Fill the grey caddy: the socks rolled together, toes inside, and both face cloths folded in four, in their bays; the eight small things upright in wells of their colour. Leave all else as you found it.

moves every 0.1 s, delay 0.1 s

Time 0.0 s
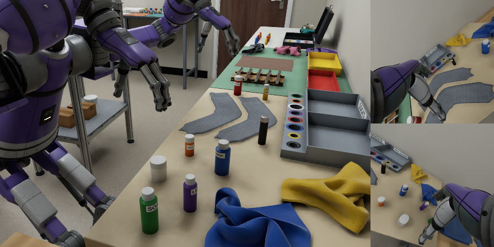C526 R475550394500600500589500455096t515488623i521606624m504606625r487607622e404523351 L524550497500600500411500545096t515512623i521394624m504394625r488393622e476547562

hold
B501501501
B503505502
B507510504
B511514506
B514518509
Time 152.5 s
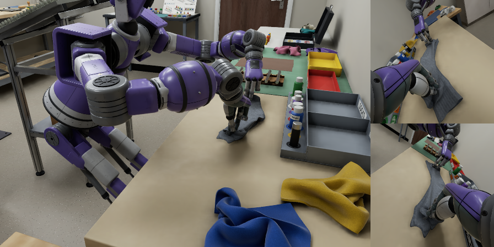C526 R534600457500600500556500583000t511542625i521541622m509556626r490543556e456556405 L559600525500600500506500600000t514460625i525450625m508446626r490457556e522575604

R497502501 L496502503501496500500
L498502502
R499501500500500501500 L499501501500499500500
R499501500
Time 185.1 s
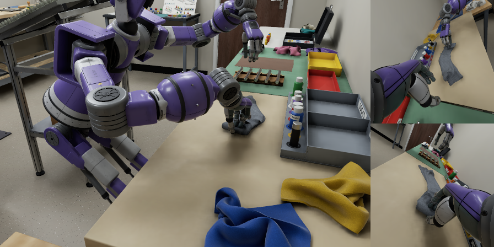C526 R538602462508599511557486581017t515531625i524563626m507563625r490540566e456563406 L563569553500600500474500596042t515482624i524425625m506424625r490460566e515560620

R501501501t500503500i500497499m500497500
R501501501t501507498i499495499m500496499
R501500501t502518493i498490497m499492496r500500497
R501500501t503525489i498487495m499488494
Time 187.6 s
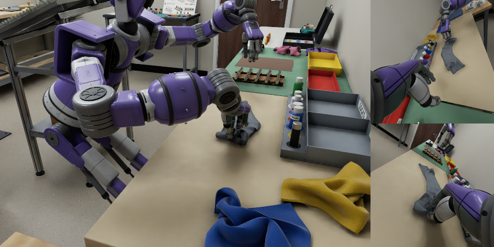C526 R532600446504600506554493584000t515539624i524554626m506554625r490541564e449562403 L563569553500600500474500596042t515482624i524425625m506424625r490460566e515560620

R494500482499499501500
R494499481498499501500r500500501
R494499482498499502500
R494498482498499502500
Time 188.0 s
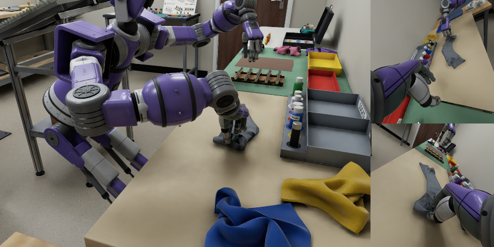C526 R530600439503600504553495585000t515539624i524554626m506554625r490541565e447560402 L563569553500600500474500596042t515482624i524425625m506424625r490460566e515560620

R496495488495500503500
R499492494491500505500
R502490500489500507500
R503490503489500507500
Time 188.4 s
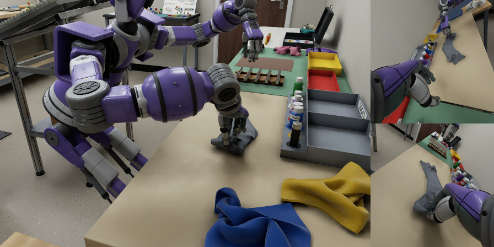C526 R528598434497600495552506585000t515539624i523554626m506554625r490541565e447558402 L563569553500600500474500596042t515482624i524425625m506424625r490460566e515560620

R504491506490500506500
R504491507489500507500
R505492507489500507500
R505493508489500506500
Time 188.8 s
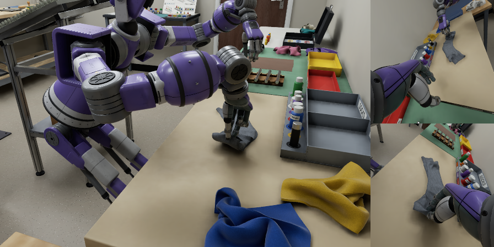C526 R530593436485596477551528582000t515539624i523554626m506554625r490541565e458553406 L563569553500600500474500596042t515482624i524425625m506424625r490460566e515560620

R505494508489500506500e522487511
R505495508490500507500e521488512
R505495507491500506500e517490511
R504496506493499504500
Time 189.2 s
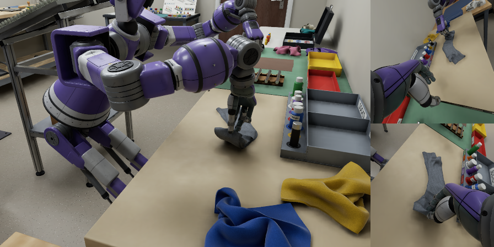C526 R532590439476590463547544576000t515539624i523554626m506554625r490541565e467548411 L563569553500600500474500596042t515482624i524425625m506424625r490460566e515560620

R503497504495499503500
R502499503497500502500
hold
hold
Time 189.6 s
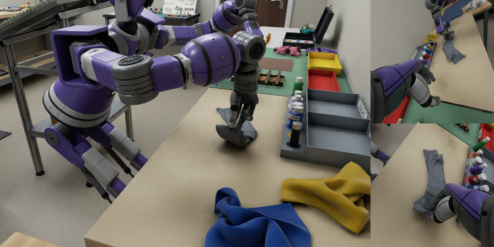C526 R533590440473587458545550574000t515539624i523554626m506554625r490541565e470547413 L563569553500600500474500596042t515482624i524425625m506424625r490460566e515560620

hold
hold
R501499502498500501500
R502499504497500502500
R503498506495500503500
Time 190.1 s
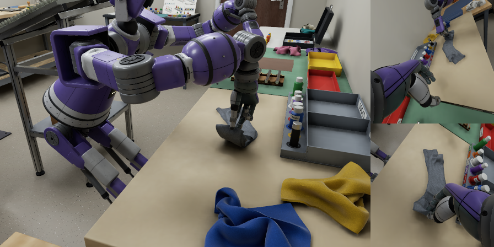C526 R533589441472585456544552573000t515539624i523554626m506554625r490541565e472546414 L563569553500600500474500596042t515482624i524425625m506424625r490460566e515560620

R504497508493500504500
R506497510491499504500
R507498512490499505500
R507499512490500506500
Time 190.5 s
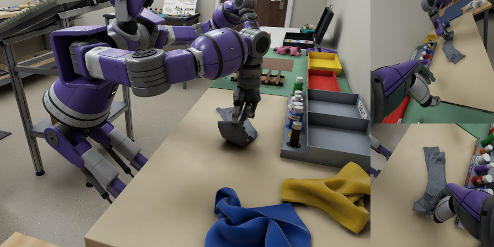C526 R535588444468578447541562567000t515539624i523553626m506554625r490541565e477544419 L563569553500600500474500596042t515482624i524425625m506424625r490460566e515560620

R507501513490500506500
R508503513491499505500
R508504512492499505500e518493523
R507504511492500505500e516491523
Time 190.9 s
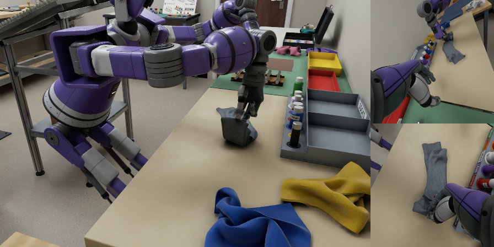C526 R538588449462567436534574558000t515539624i523553626m506554625r490541565e486543428 L563569553500600501474500596042t515482624i524425625m506424625r490460566e515560620

R507505512492500504500e515494523
R507506511493500503500e513498521
R507506510494500503500
R506508510495500503500
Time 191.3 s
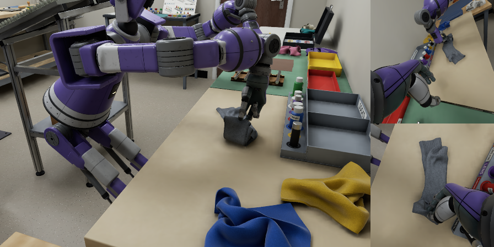C526 R541590453458557429530582548000t515539624i523553626m506554625r490541565e492540438 L563569553500600500474500596042t515482624i524425625m506424625r490460566e515560620

R505509509496500502500
R505508507497500501500
R504507505498499501500
R502505504499499501500
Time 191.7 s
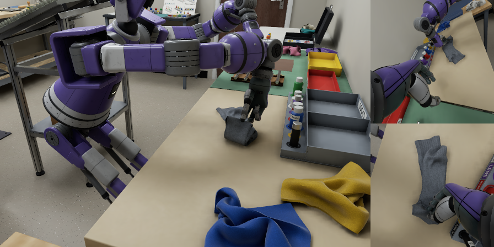C526 R543593457456551426527586544000t515539624i523553626m506554625r490541565e496542445 L563569553500600500474500596042t515482624i524425625m506424625r490460566e515560620

R501503503499500501500
R501501501
hold
hold
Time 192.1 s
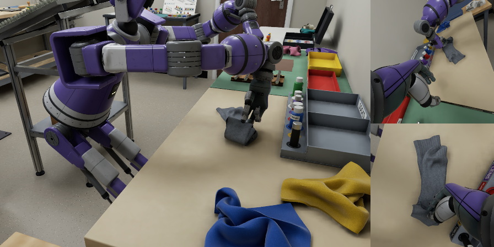C526 R544594458455550426526587543000t515539624i523553626m506554625r490541565e497543448 L563569553500600500474500596042t515482624i524425625m506424625r490460566e515560620

R501500501
R501500502501500499500
R502501503502500499500
R503500504502499499500
R503500505502499498500
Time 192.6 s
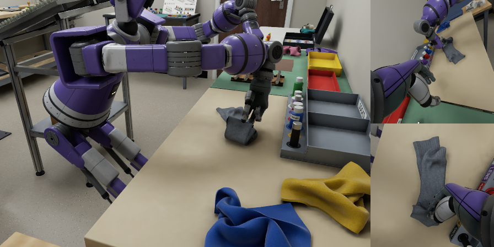C526 R544595459456552426526586544000t515539624i523553626m506554625r490541565e498544448 L563569553500600500474500596042t515482624i524425625m506424625r490460566e515560620

R503500506503499498500
R503502505505499498500
R503503505506500497500
R503503504506500496500
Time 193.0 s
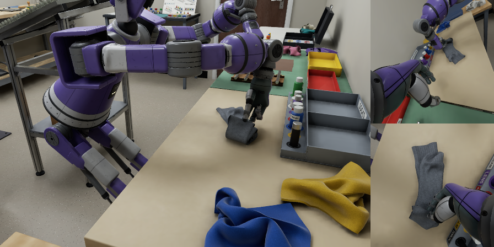C526 R546595461459556428528583549000t515539624i523553626m506554625r490541565e497544448 L563569553500600500474500596042t515482624i524425625m506424625r490460566e515560620

R502504502507500496500
R501504501506500497500
R501503501505500497500
R500502501504500498500
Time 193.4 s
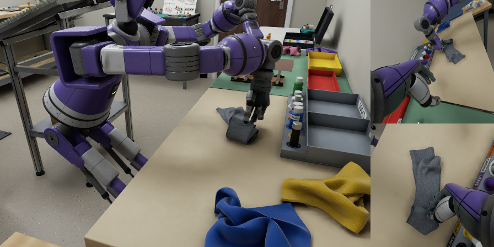C526 R547597462462566435533576557000t515539624i523553626m506554625r490541565e496545443 L563569553500600500474500596042t515482624i524425625m506424625r490460566e515560620

R500502501503500499500
hold
hold
hold
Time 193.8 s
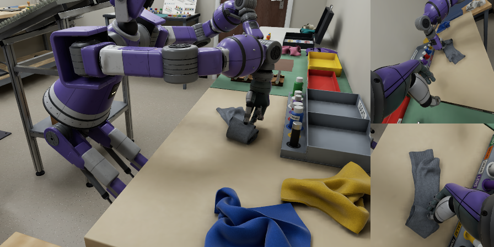C526 R547598463463568437534573559000t515539624i523553626m506554625r490541565e495546442 L563569553500600500474500596042t515482624i524425625m506424625r490460566e515560620

R500499500503500498500t500499500i500501500m500501500
R500499500506499496500t500494500i501507500m500507500
R500499499510499494500t500488500i500513500m500513500r500500501
R500499499512499493500t500487500i500514500m500513500e488502479
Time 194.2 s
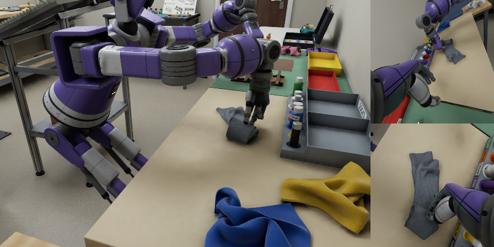C526 R547598463468576443537565566013t515533624i524560625m506561625r490541565e493546437 L563569553500600500474500596042t515482624i524425625m506424625r490460566e515560620

R500498500513499493500
R500498500514500493500
R500499499513500493500t500499500
R500499499513499493500
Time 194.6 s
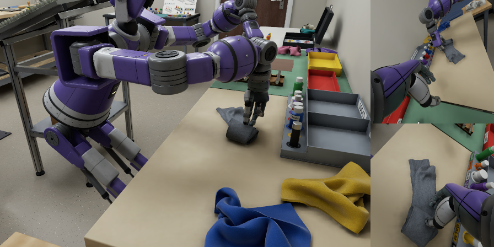C526 R548598464476587457543549576030t515524624i524569626m506569625r490541566e488548431 L563569553500600500474500596042t515482624i524425625m506424625r490460566e515560620

R499499500514499493500
R500500500514499492500
R500500499514500493500e484509484
R500501499513500493500
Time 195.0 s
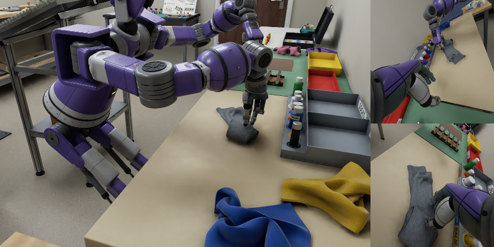C526 R548598464488596476546527585030t515524624i524569626m506569625r490541566e481553422 L563569553500600500474500596042t515482624i524425625m506424625r490460566e515560620

R500501500513499493500
R499502500514499493500
R500501499511500495500
R500500499506500497500
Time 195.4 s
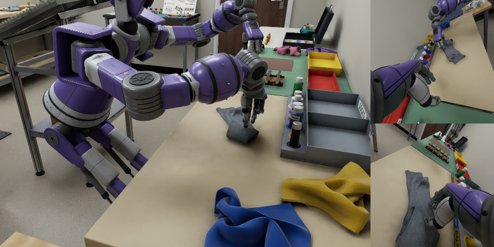C526 R548598465499600497547503588030t515524624i524569626m506569625r490541566e473559416 L563569553500600500474500596042t515482624i524425625m506424625r490460566e515560620

R500500500503500498500
hold
hold
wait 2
R500497500500499500500t500494500i500506500m500506500
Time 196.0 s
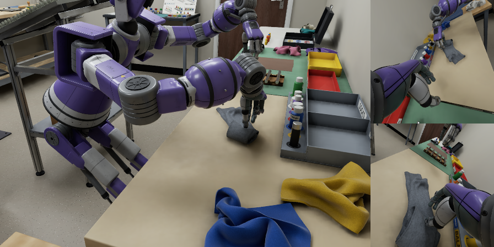C526 R548598465500600500547500588030t515524624i524569626m506569625r490541566e472560415 L563569553500600500474500596042t515482624i524425625m506424625r490460566e515560620

R500495500t500490500i500510500m500510500
R500492500500499500500
R500488499
R499485498501498500500
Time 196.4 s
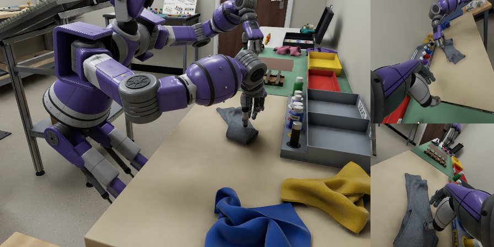C526 R548595465501600500546500589048t515515624i524579626m506579625r490541566e472559415 L563569553500600500474500596042t515482624i524425625m506424625r490460566e515560620

R498484497502498500500
R496485493504498499500
R494488489506498498500
R492491486507498497500e484500489
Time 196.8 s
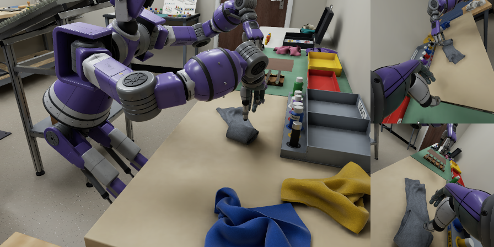C526 R547589463502600504543495590050t515515624i524579626m506579625r490541566e472557415 L563569553500600500474500596042t515482624i524425625m506424625r490460566e515560620

R491493486508498496500e484502489
R492494487507499496500
R494495490506499497500
R496497493505499499500
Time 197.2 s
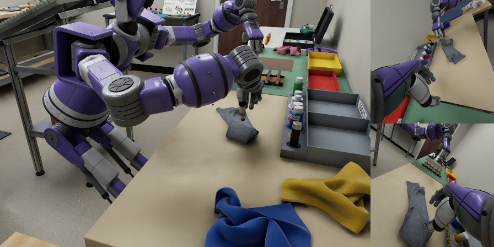C526 R544586457507599515540483590050t515515624i524579626m506579625r490541566e465558410 L563569553500600500474500596042t515482624i524425625m506424625r490460566e515560620

R497499496503499500500
R499499498
R500499499
hold
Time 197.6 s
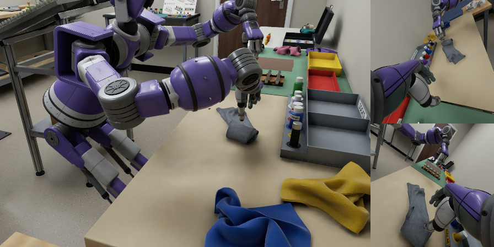C526 R543585456508598519539479590050t515515624i524579626m506579625r490541566e463560409 L563569553500600500474500596042t515482624i524425625m506424625r490460566e515560620

hold
R499502498500502499500t500506500i500495500m500495500
R497503496500503499500
R495505492501505500500t500506500i500495500m500495500
R494507490501506500500t500501500i500498500m500498500
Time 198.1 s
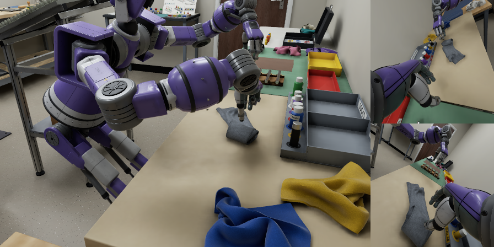C526 R542585455509598519541479589042t515519624i524575626m506575625r490541566e461560408 L563569553500600500474500596042t515482624i524425625m506424625r490460566e515560620

R493509487501507499500t500506499i500496499m500497499r500500499
R492510486501508499500t500501500i500497500m500498500r500499500
R493513488501507500500t500504500i500497500m500498500
R495517491500506500500t501512498i499493499m500493499r500500498
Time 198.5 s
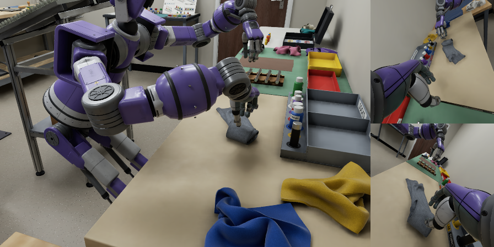C526 R539589450512597519550477584033t515523624i524571625m506572625r490540565e454562405 L563569553500600500474500596042t515482624i524425625m506424625r490460566e515560620

R498519496t500502500i500499500m500499500r500501500
R499519499t499496501i500502501r500500501
R500518500i501504501
R500514500
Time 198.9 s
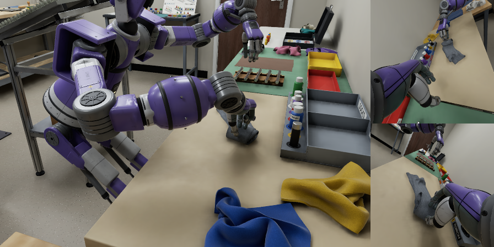C526 R538598447513597519555477581030t515525624i523570626m506570625r490540566e449566404 L563569553500600500474500596042t515482624i524425625m506424625r490460566e515560620

R500509500
R500506500
hold
R500502500
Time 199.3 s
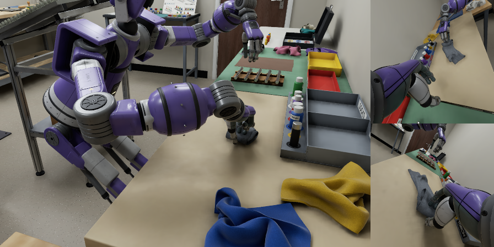C526 R538601447513597519554477581033t515523625i524571626m506571625r490540566e449567404 L563569553500600500474500596042t515482624i524425625m506424625r490460566e515560620

hold
Ri499500500
Rt500505500i499496500m500498501
R501501500t500507500i500490500m500492501
Ri500494500m500489500e500496499
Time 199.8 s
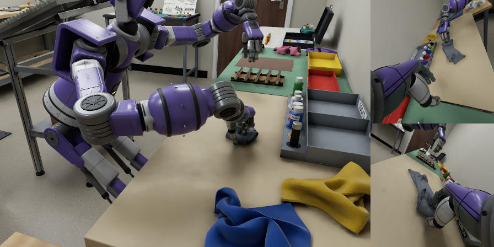C526 R538601447513597519554477581029t515526625i523569626m506569626r490540566e449567404 L563569553500600500474500596042t515482624i524425625m506424625r490460566e515560620

Rt500506499i500493499m500494499
Rt500505499i500495499m500495499
R500501500500500500500t500505499m500497499
Rt501514496i499492498m500492497r500500498
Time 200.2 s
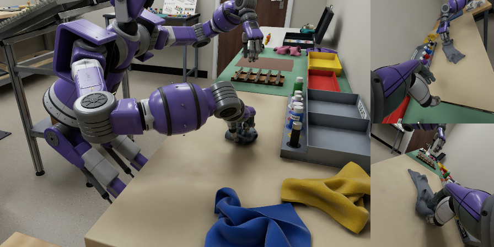C526 R538601447513597519554477581014t515532624i524562625m506561625r490540566e449566404 L563569553500600500474500596042t515482624i524425625m506424625r490460566e515560620

Rt503524491i498487496m499488495r500500497
Rm499489495r500500497
Rt502516494m499491497r500500497
R500501500t502512495i498492497m500493497r500500497
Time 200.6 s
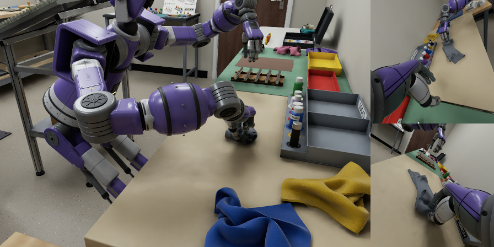C526 R538601448513597519554477581004t515539622i524559625m506557624r490540563e449566404 L563569553500600500474500596042t515482624i524425625m506424625r490460566e515560620

R501502501t501509497i498493498m500494498r500500497
Rt501506498i499495498m500495498r500500497
R501502501t501504499i500496499m500497499r500501497
Rt501502500i500497500
R501501501t500501500i500498500m500499500r500502499
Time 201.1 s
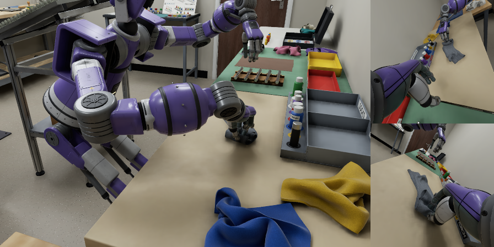C526 R538601448513597519554477581005t515537623i524558625m506557624r490541558e450566404 L563569553500600500474500596042t515482624i524425625m506424625r490460566e515560620

Rt500501500r500501501
Rr500500502
Rt500501500i500499500r500499503
Rr500499503
